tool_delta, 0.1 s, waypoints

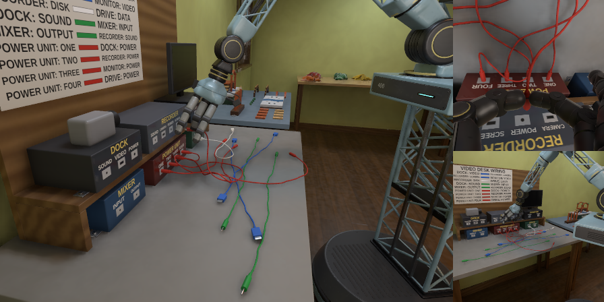R -97 268 902, -38 92 -12, -13 -18 -98, 4, tips 0 -16 158, 30 94 176, 0 11 161, -30 94 176. Camera 421, 1 35 94, 100 -2 0

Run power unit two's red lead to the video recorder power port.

R486497507501499502496t500519487i500500499m500469476r500500500
